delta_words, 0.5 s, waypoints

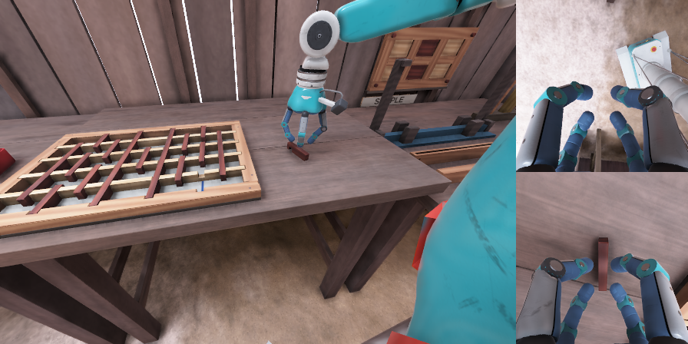R 111 228 434, 0 100 1, -97 0 26, 31, tips 0 -22 123, 22 0 123, 0 22 123, -22 0 123. L -434 51 -65, 1 100 -1, 39 0 92, 31, tips 0 22 123, 22 0 123, 0 -22 123, -22 0 123. Base. Head -43 38. Camera 278, 0 61 79, 100 0 0

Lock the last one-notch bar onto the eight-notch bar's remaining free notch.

R down 13 near 3 open 1t500500500i500500500m500499499r500500500 L right 0 cw 1 open 1t500501499i500500500m500500500r500500500 B501500500
